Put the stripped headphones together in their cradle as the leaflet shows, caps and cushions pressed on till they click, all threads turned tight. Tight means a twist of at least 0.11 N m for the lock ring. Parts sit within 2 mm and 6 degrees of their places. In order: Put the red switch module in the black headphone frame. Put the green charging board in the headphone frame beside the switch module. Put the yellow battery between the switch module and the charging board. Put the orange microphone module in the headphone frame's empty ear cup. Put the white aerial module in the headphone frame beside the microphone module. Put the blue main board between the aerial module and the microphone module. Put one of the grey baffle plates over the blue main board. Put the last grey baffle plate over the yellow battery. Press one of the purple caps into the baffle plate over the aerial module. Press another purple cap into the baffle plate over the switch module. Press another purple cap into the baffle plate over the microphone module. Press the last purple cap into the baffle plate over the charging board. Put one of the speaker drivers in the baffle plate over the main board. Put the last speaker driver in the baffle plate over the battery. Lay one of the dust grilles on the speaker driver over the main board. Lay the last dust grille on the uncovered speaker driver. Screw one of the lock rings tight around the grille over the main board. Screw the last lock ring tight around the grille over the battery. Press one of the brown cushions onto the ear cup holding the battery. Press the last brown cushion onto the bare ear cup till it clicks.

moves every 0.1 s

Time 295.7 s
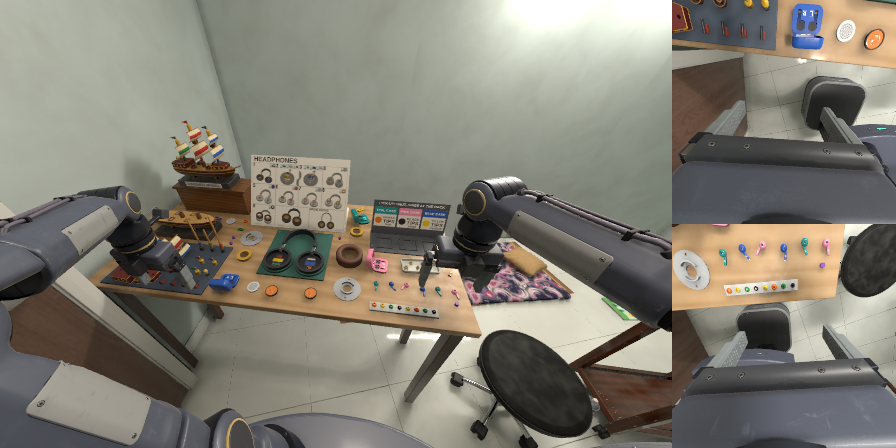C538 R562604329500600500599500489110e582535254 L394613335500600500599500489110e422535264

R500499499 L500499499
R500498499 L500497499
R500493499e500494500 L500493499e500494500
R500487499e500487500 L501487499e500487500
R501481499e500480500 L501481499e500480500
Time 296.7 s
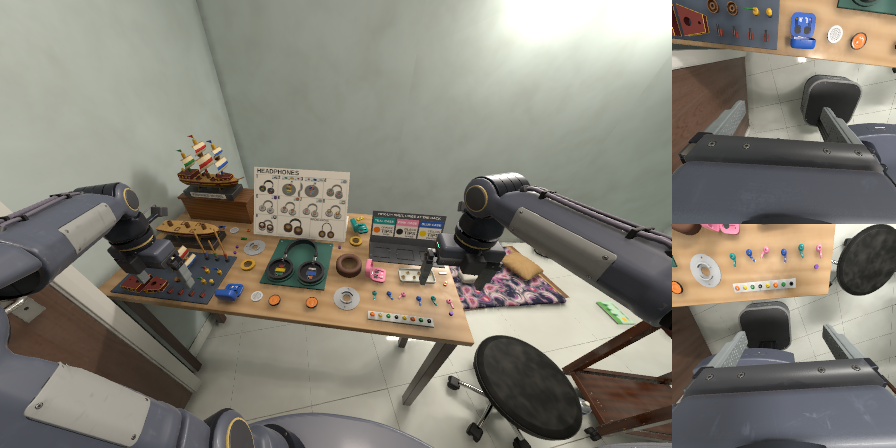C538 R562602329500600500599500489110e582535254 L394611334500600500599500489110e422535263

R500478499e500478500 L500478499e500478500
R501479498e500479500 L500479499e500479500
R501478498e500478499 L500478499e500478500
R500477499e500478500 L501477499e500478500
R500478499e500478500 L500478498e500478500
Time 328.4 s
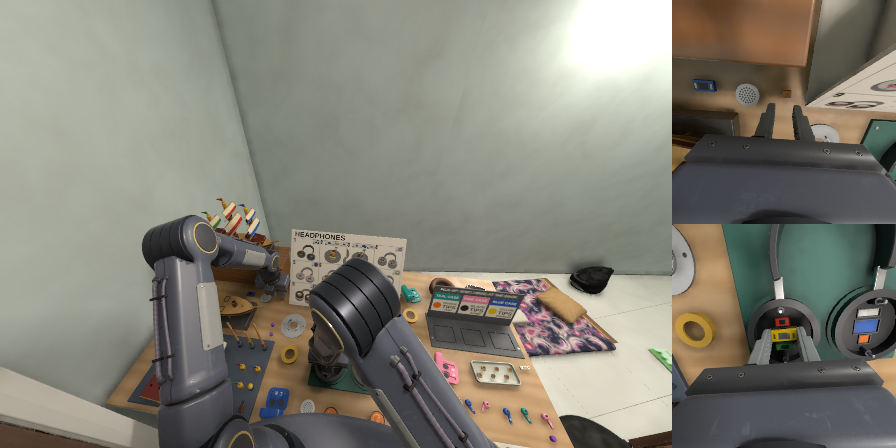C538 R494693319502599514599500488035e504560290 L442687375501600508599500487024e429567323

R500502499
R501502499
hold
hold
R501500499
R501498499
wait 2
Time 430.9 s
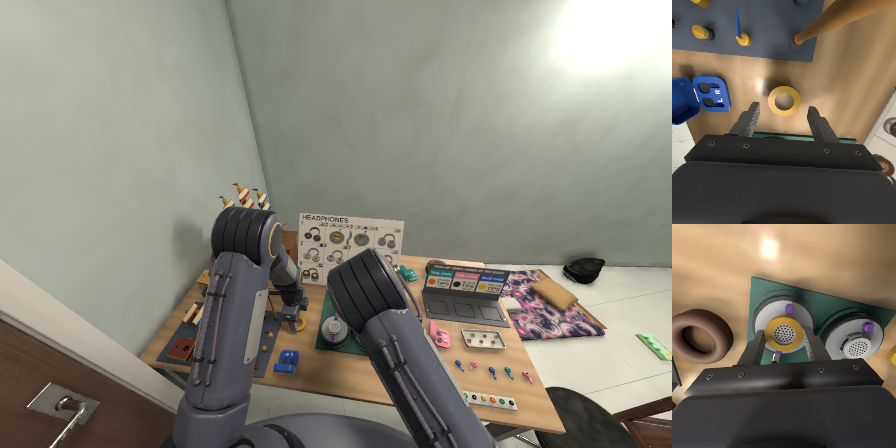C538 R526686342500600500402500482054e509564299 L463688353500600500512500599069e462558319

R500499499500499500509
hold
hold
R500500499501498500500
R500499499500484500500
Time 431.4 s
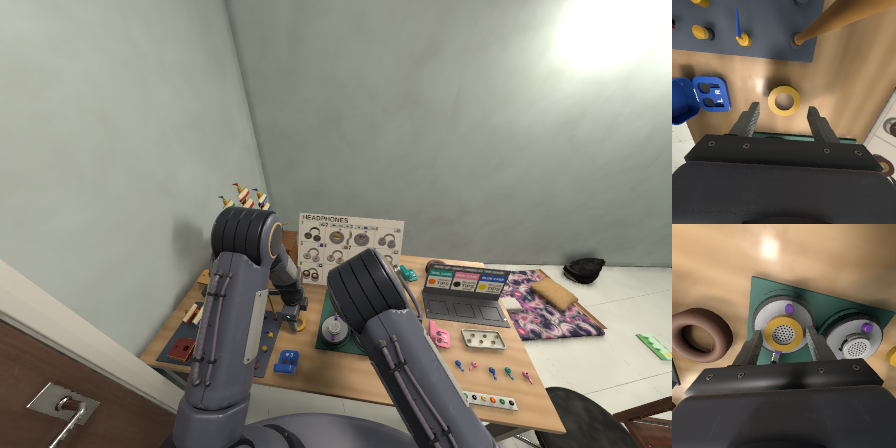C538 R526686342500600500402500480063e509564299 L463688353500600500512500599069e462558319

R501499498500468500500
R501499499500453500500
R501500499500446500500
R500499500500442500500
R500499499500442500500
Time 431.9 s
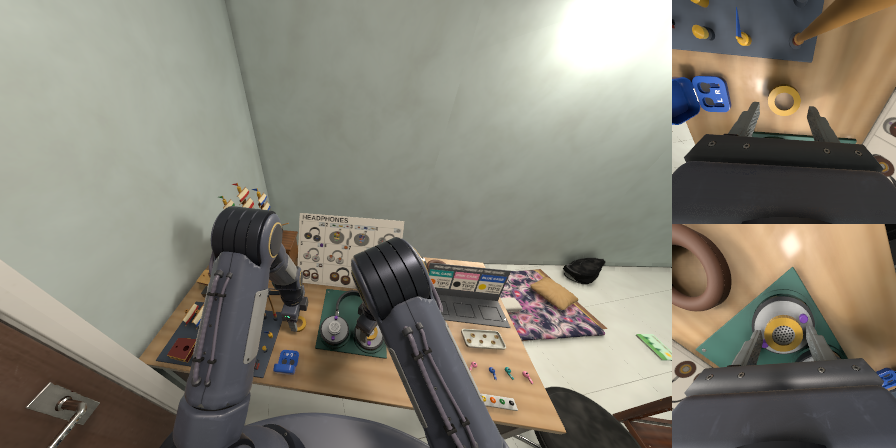C538 R526686342500600500446500416063e519560302 L463688353500600500512500599069e462558319

R500499499500440500500
R501499499500440500500
R501499499500441500500
R500499499500443500500
R500500499500442500500
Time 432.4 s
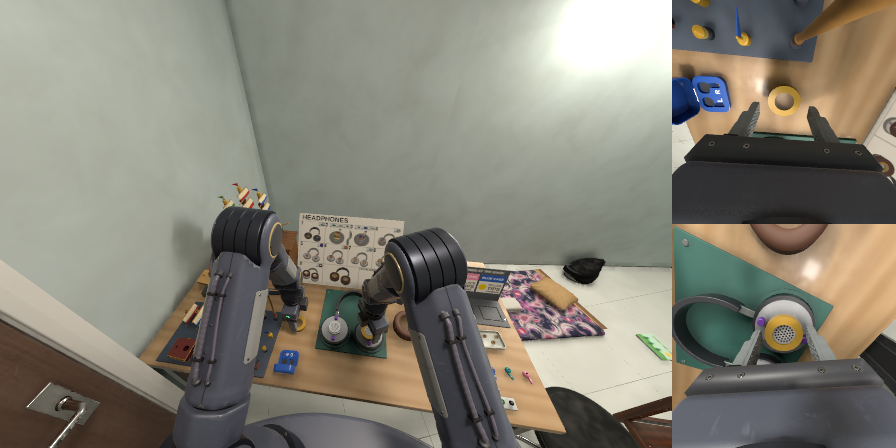C538 R526686342500600500547500412063e531558305 L463688353500600500512500599069e462558319

R500500499500441500500
R500500499500441499500
R500499499500441499500
R500499499500441500500
R501499499499442500500
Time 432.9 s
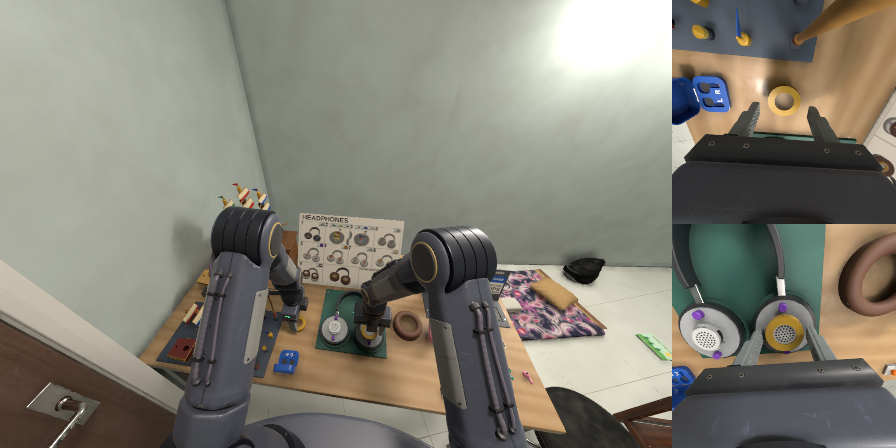C538 R526686342500600501600500498063e542558308 L463688353500600500512500599069e462558319

R501500499499442500500
R500499499500442500500
R500499499500441500500
R500499499500441500500
R500500499500442500500
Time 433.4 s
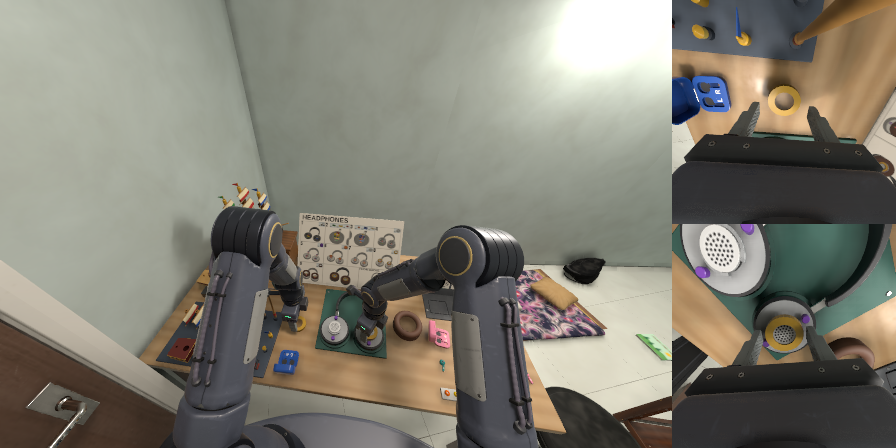C538 R526686342500600500560500580063e554561311 L463688353500600500512500599069e462558319

R500500499500442500500
R500499499500442500500
R501499499500442500500
R500499499500441500500
R500500499500442500500
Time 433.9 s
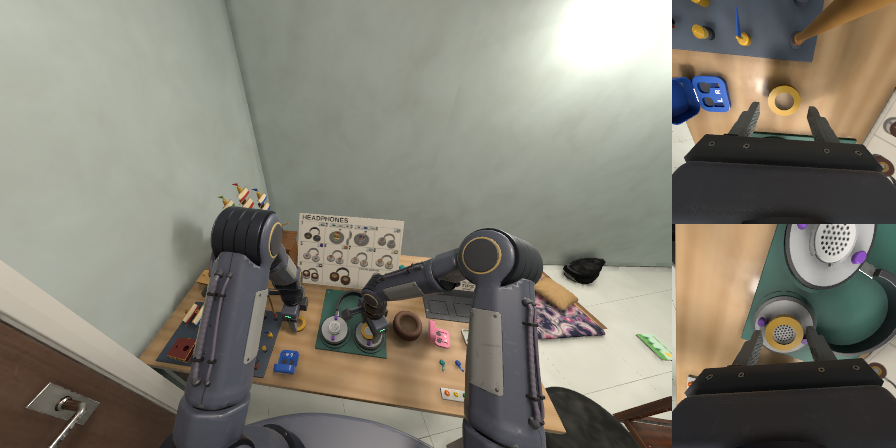C538 R526686342500600500451500587063e565565313 L463688353500600500512500599069e462558319

R500500499500441500500
R500500499500441500500
R500499499500441500500
R500499499500443500500
R500499499500448500500
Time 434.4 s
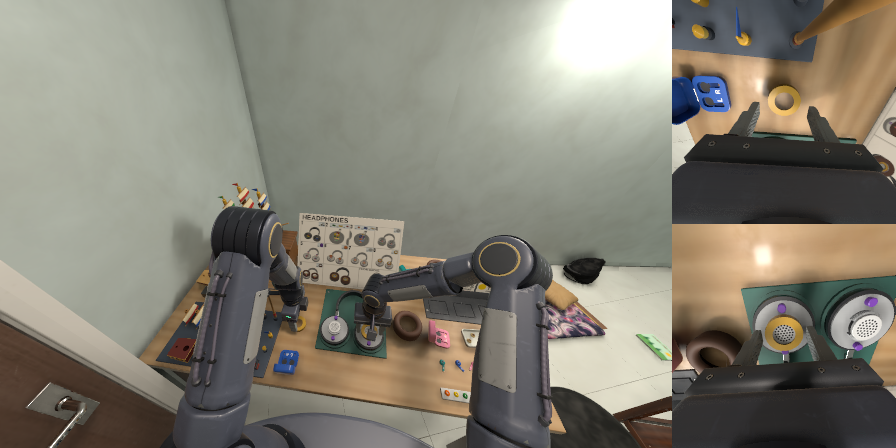C538 R526686342500600500400500501063e574571315 L463688353500600500512500599069e462558319

R500500499500458500487
R500500499500474500500
hold
hold
hold
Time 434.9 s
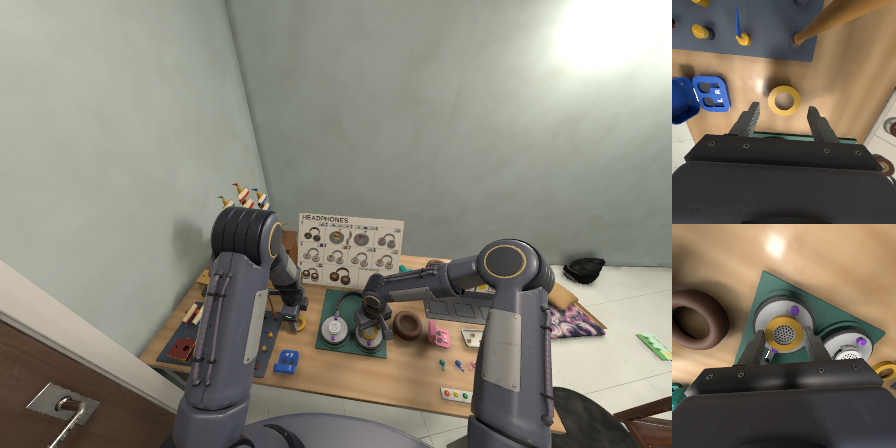C538 R526686342500600500408500462054e577574316 L463688353500600500512500599069e462558319

hold
hold
hold
R500500499500513500500
R500501499501528500500
R500501499501543500500
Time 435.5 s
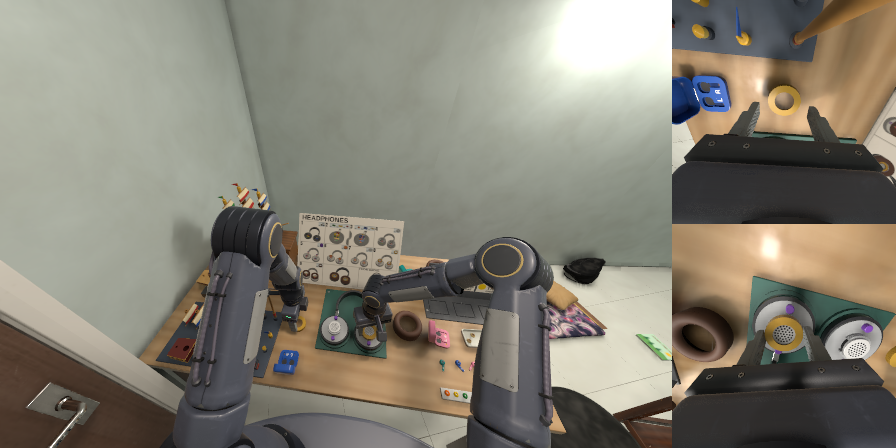C538 R526686342500600501401500487054e575573315 L463688353500600500512500599069e462558319

R500501499500551500500
R500501499500556500500
R500501499500557500500
R500501499500557500500
R500501499501557500500
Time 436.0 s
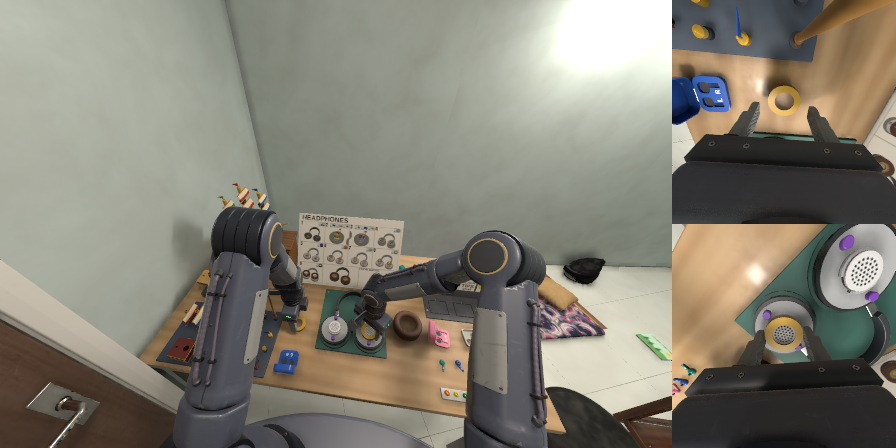C538 R526686342500600500434500576054e568567314 L463688353500600500512500599069e462558319

R500501499501556500500
R500501499501557500500e484493498
R500501499501557500500
R500501499501557501500
R500501499501557501500
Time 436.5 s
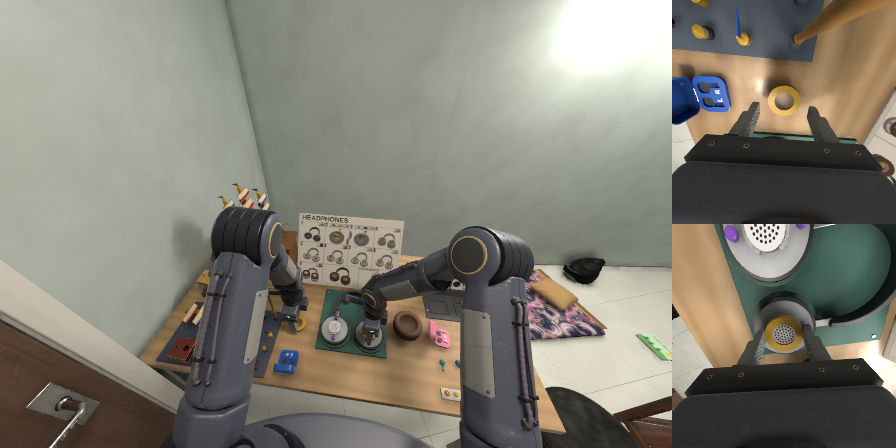C538 R526686342500600500528500596054e559563312 L463688353500600500512500599069e462558319

R500501499501557500500
R500501499500558500500
R500501499500556500500
R500501499500556500500
R500501499500557500500
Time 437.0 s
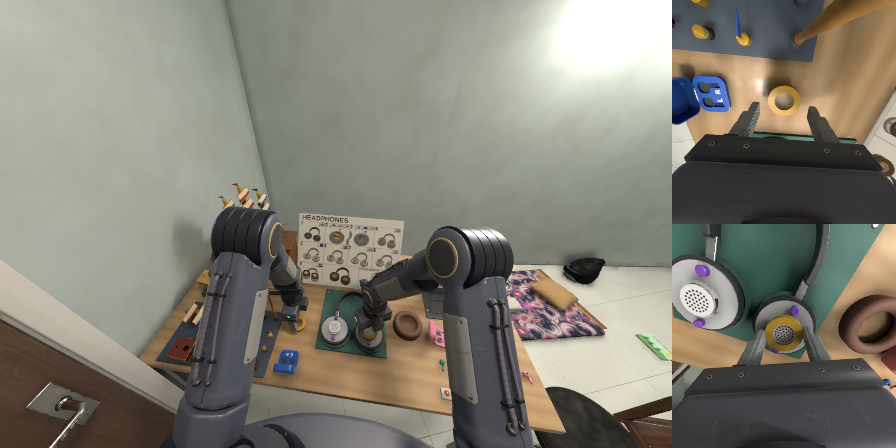C538 R526686342500600500596500527054e548559310 L463688353500600500512500599069e462558319

R500501499500556500500
R500501499500558500500
R500501499500558500500
R500501499500557500500
R500501499500557500500
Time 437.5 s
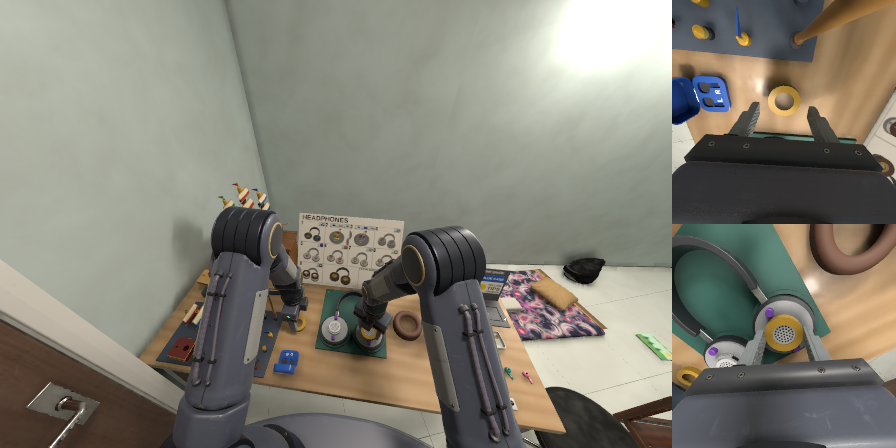C538 R526686342500600500574500432054e537558307 L463688353500600500512500599069e462558319

R500501499500557500500
R500501499500556500500
R500501499500557500500
R500501499500556500500
R500501499500555500500
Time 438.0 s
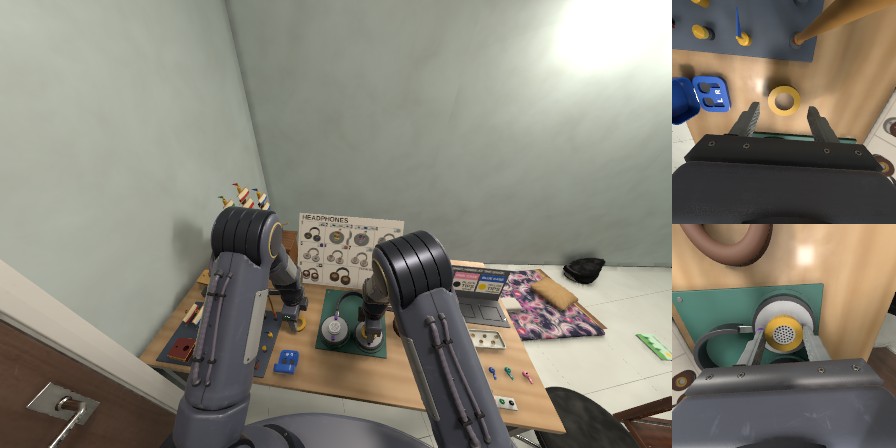C538 R526686342500600500483500402054e525559304 L463688353500600500512500599069e462558319

R500501499500552500500
R500501499500548500500
R500501499500541500500
R500501499500534500500
R500501499500527500500
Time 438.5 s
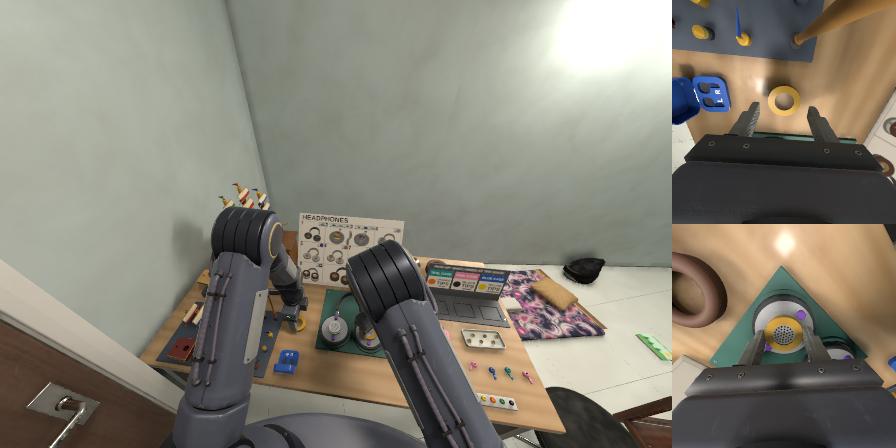C538 R526686342500600500424500436054e515562301 L463688353500600500512500599069e462558319

R500501499500519500500
R500501499500510500500
hold
R499501499500501500500
hold
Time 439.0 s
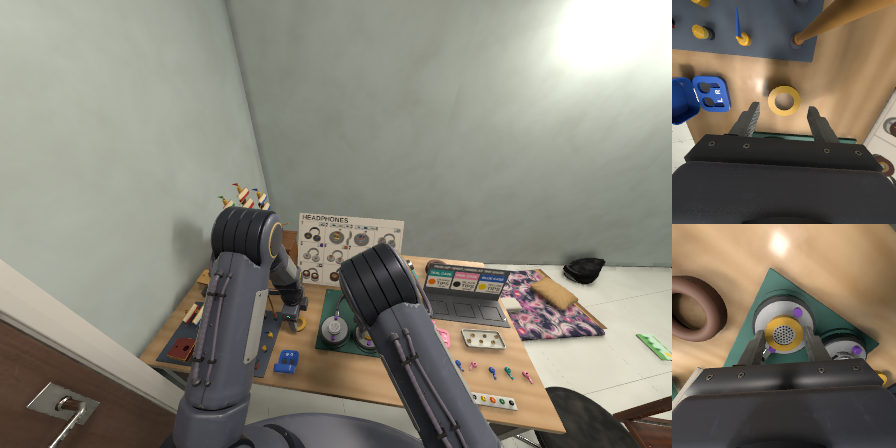C538 R526687342500600500413500450054e513562300 L463688353500600500512500599069e462558319

hold
R499501499500504500500
R499501499500507500500
hold
hold
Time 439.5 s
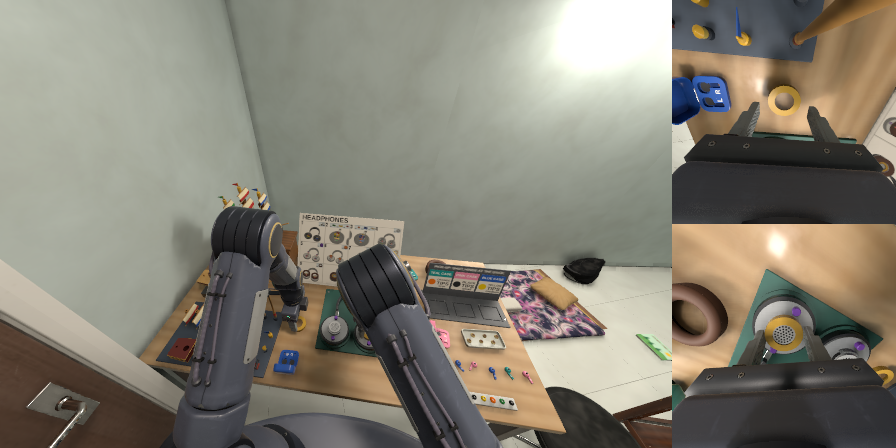C538 R526687342500600500410500456054e512563300 L463688353500600500512500599069e462558319

R499501499500504500500
R499501499500507500500
hold
hold
L500510499
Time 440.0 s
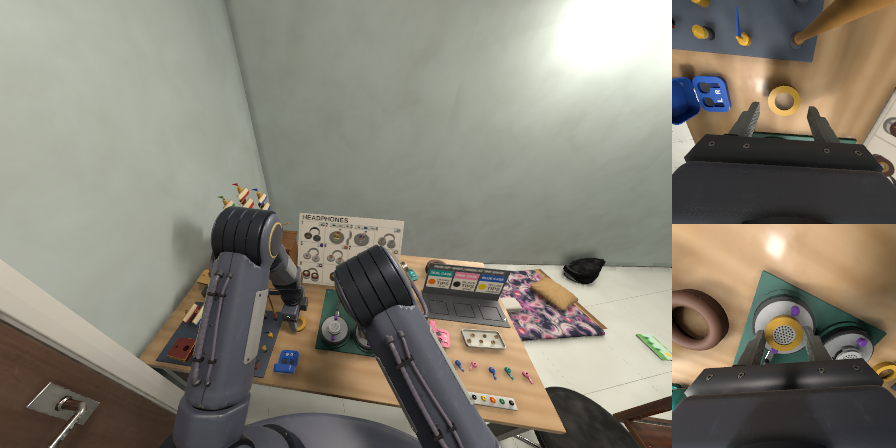C538 R526687342500600500408500461054e511563300 L463688353500600500512500599069e462558319

L500519499501499500500
L500520499
L500513500
L501508500
hold
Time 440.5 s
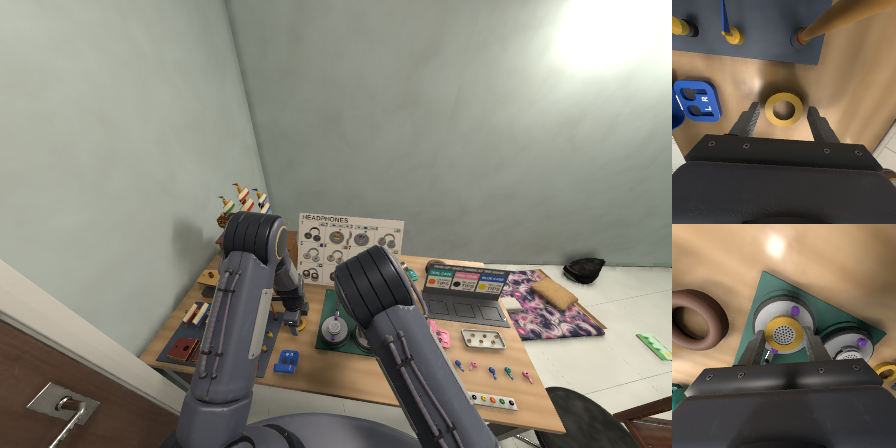C538 R526687342501600500408500461054e511563300 L463695353500600500511500599069e463564324

L500501499
hold
hold
hold
R500499499
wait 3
R500500499500500500510 L500499499500500500481
R500500499500500500509
hold
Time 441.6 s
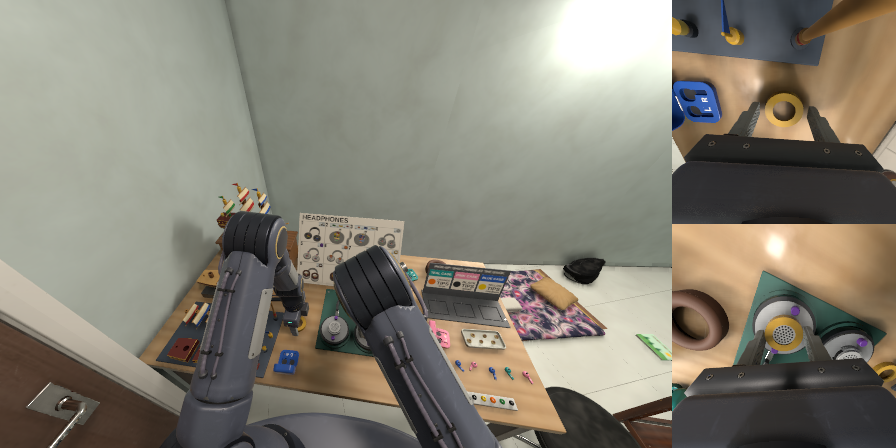C538 R526686342501600500408501461054e511563300 L463696353500600500511500599068e463564324

hold
hold
hold
R501495499
R500487499
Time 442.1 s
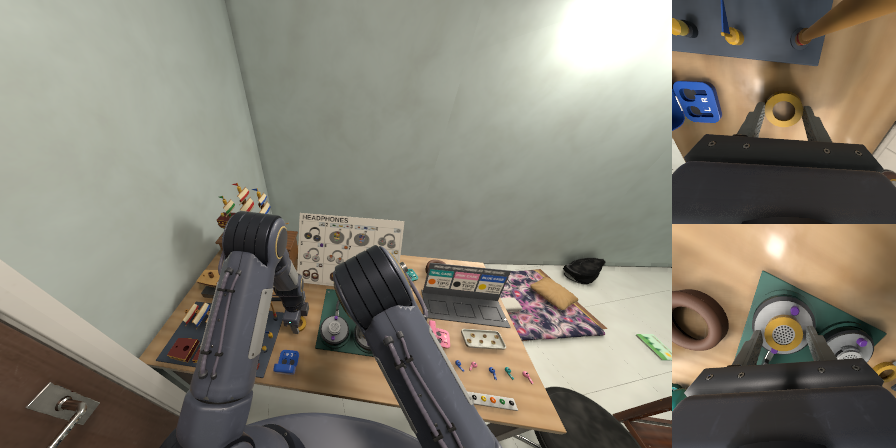C538 R526686342501600500408500461063e511563299 L463696353500600500511500599054e463564324

R503481500501493500500
R512483502501476500500
R520489504500460500500
R523494505499452500500
R521496505500449500500 L501494500
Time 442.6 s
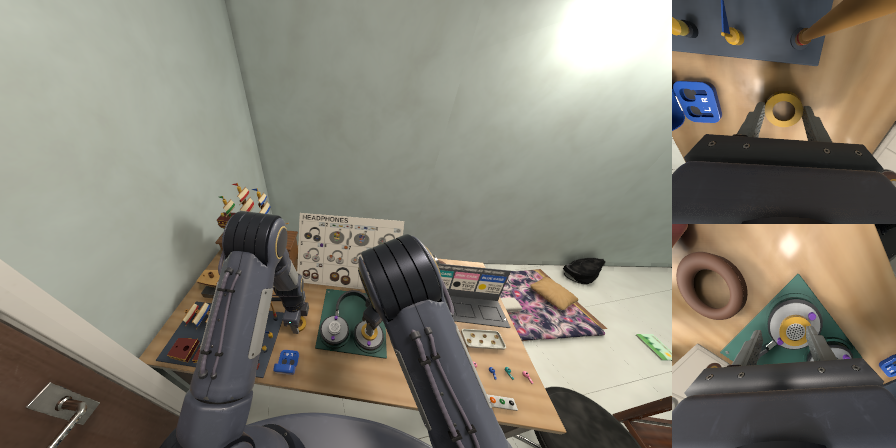C538 R533680344501600500436500423063e521557300 L463696353500600500511500599054e463564324

R520497504500448500500 L501483499500497500500
R518498503500448500540 L505471498500489501500
R518498503500447500540 L516463496500475501500
R517498503500447500540 L528465493500461500500
R517498503500448500540 L537476490500453500500
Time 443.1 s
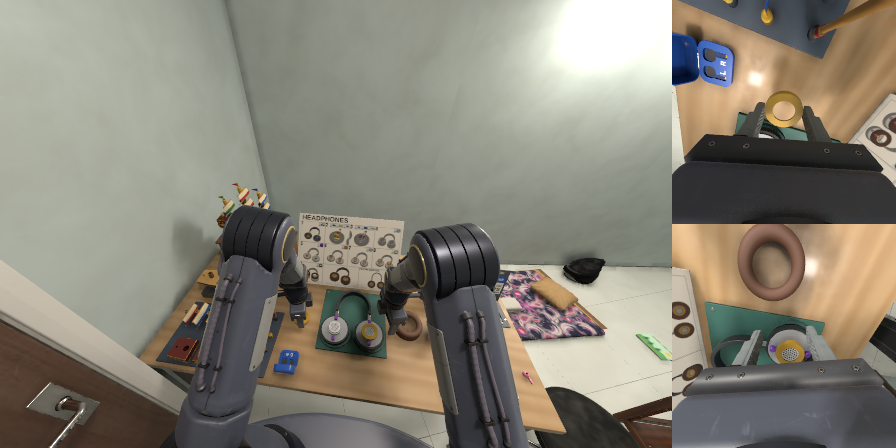C538 R541679346500600500515500401063e539554304 L467684352500600500487500599054e471554314

R517498504500447500540 L543487489500449500500
R517498504500448499533 L547496489500448500500
R516499504500448499500 L546500490500453500500
R516499503500448500500 L540502490500462500500
R517499503499449500500 L531504492500474500500
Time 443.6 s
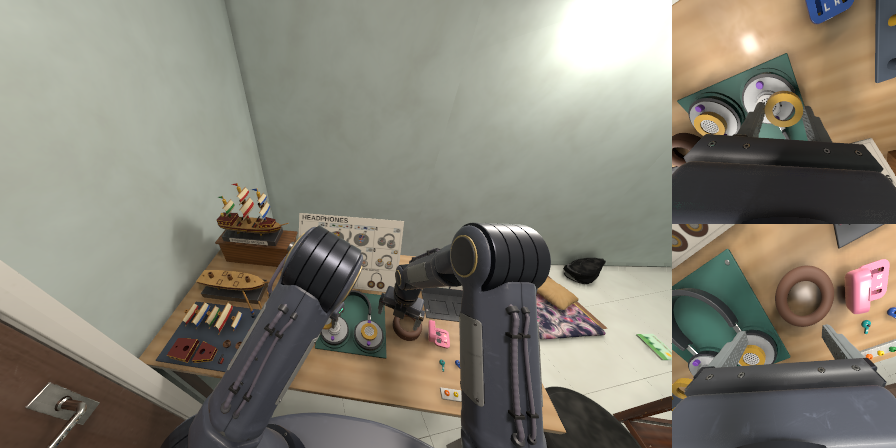C538 R550678349500600500593500462110e556554305 L491679347499600500413499550054e495557301

R518499504500447500500 L518507495500485500500
R519501505500447500500 L507509497
R521504505500448499500 L501507499500499499500
R519507504500455499500
R512510502500468500500
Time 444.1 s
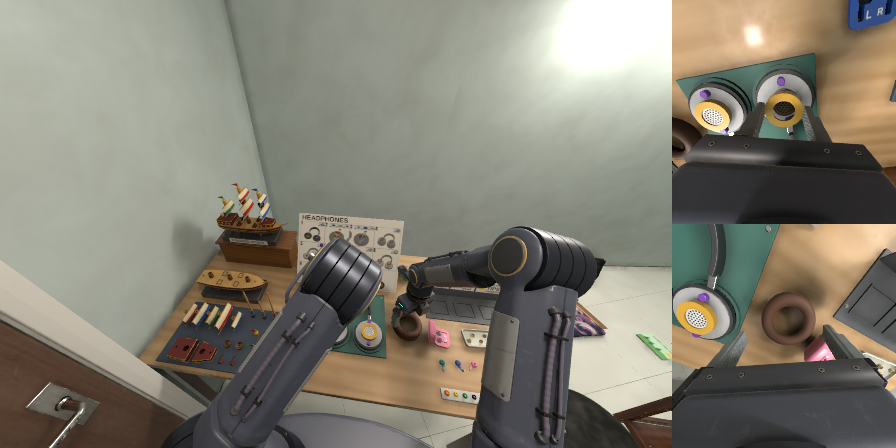C538 R561680351501600500586499550110e572558306 L496683346500600500407500538054e500560300

R504511501500484500500
R501507500
R500502500500499500500
hold
hold
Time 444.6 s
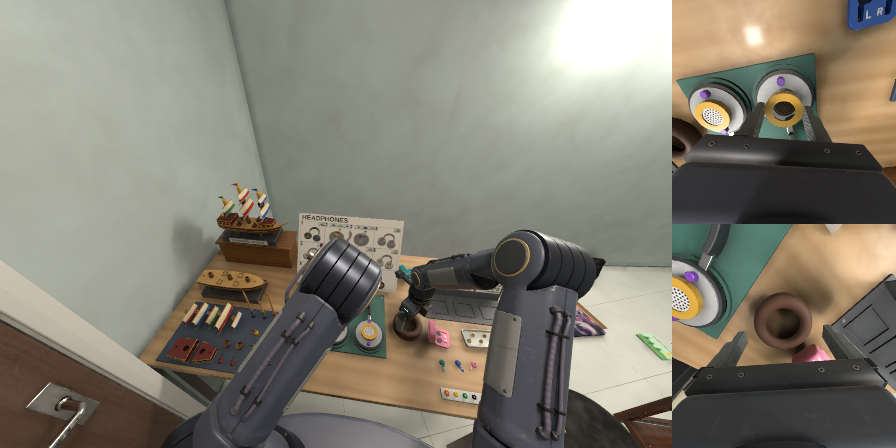C538 R562683352500600500578500562110e574561307 L496683346500600500407500538054e500560300

hold
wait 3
L499503498
L498505498
L498505498
L499504499
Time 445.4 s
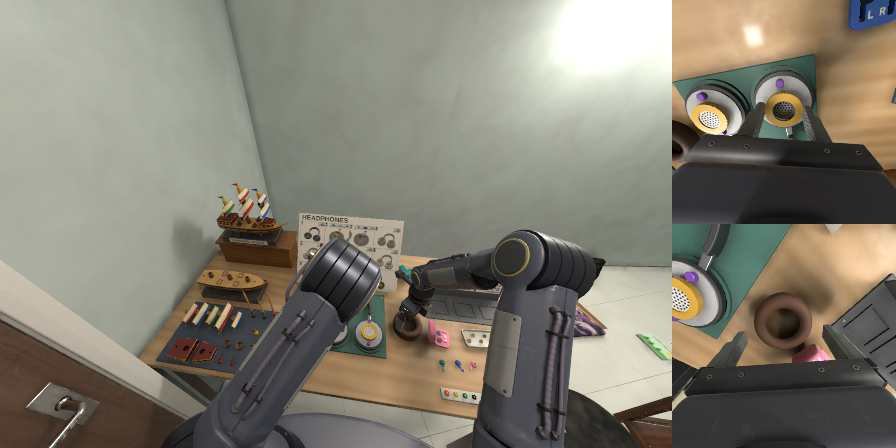C538 R562683352500600500578500562110e574561307 L496685346500600500407500538054e500561301

L500505499
L500505499
L499503499
hold
hold
L499502499500507500500
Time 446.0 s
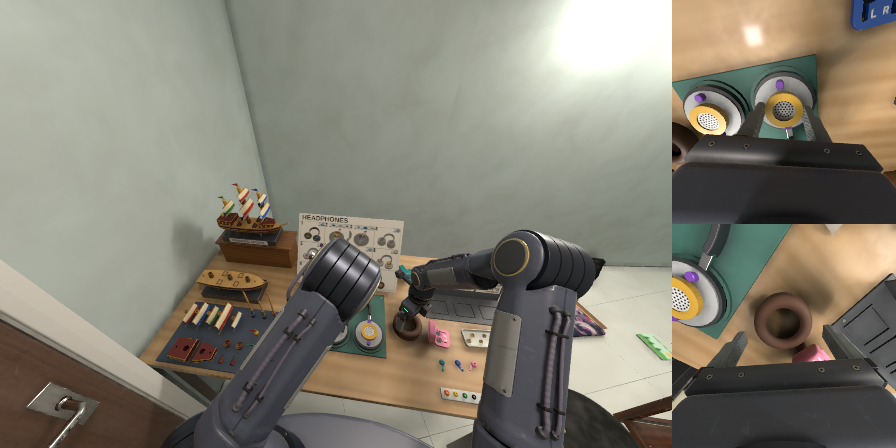C538 R562683352500600500578500562110e574561308 L496686346500600500408500538054e500562302

L499502499500516500500
L499502499500527500500
L499502499500537500500
L499502499500546500500
L499502499500552500500
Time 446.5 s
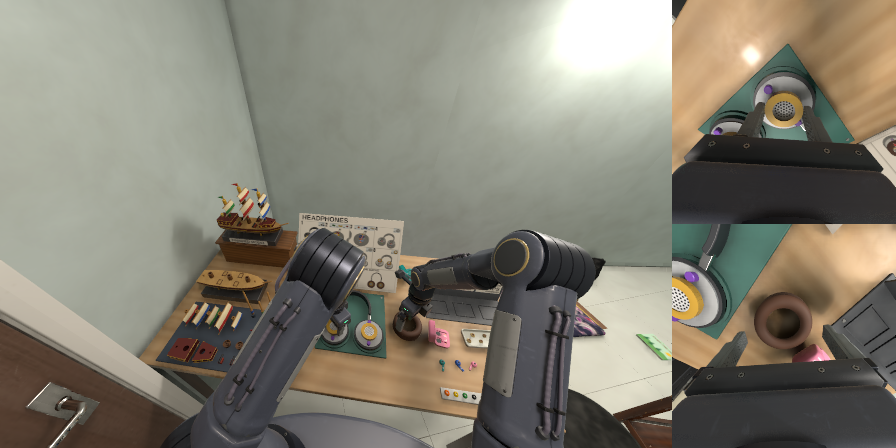C538 R562683352500600500578500562110e574561308 L496686346500600500446500584054e495560305

L499502499500555500500e476496516
L499502499500555500500
L499502499500555499500
L499502499500556499500
L499502499500555500500
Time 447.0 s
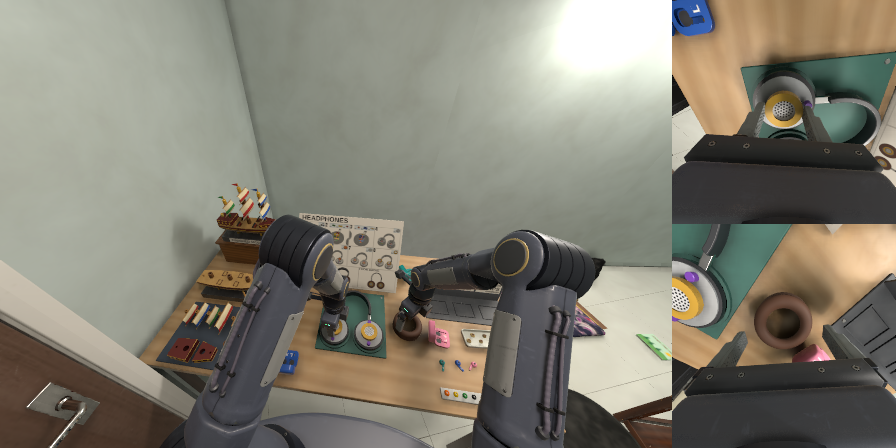C538 R562683352500600500578500562110e574561307 L496686346500600500539500592054e483558311

L499502499500555500500
L499502499500556500500
L499502499500556500500
L499502499500555500500
L499502499500555500500
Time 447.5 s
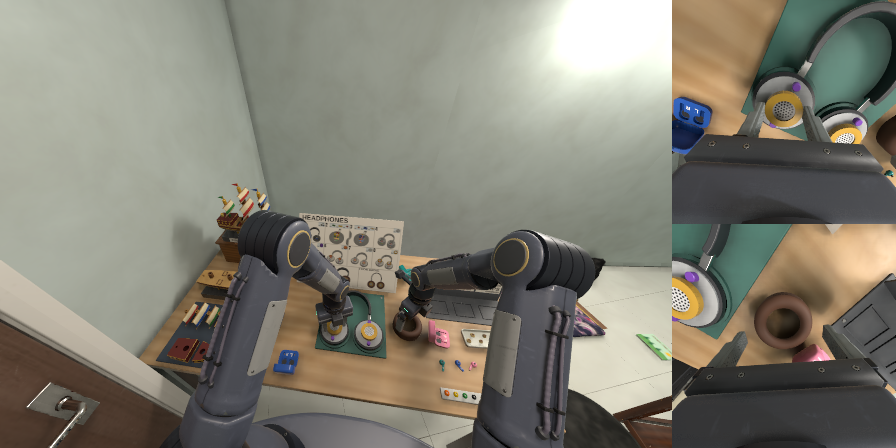C538 R562683352500600500578500562110e574561307 L496686346500600500598500520054e474558316

L499502499500555500500
L499502499500555500500
L499502499500554500500
L499502499500555500500
L499502499500556500500
